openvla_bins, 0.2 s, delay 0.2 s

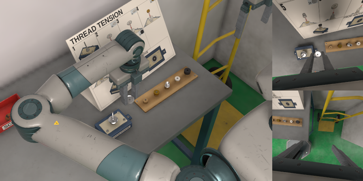R 413 -229 1271, -1 62 79, 81 -46 37, 128. L -23 25 1234, -1 61 79, 77 -50 40, 34. Base. Camera 1097, 1 -62 -79

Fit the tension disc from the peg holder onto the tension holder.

128 128 128 128 128 128 255 116 138 123 128 128 128 48 128 128 128
